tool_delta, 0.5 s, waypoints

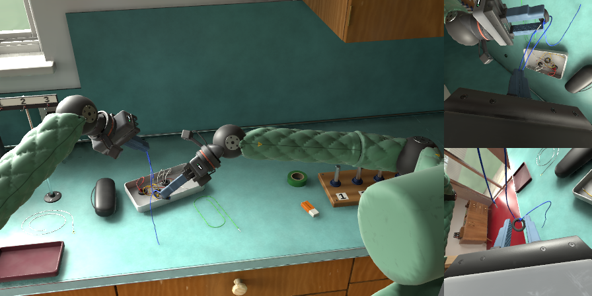R -154 731 885, -79 47 -40, -8 57 82, 28. L -209 627 941, 54 70 46, -79 61 -1, 0. Camera 889, -1 56 83, 100 2 0

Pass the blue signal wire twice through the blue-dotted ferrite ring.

R499497501500500499472 L513481516482481509500
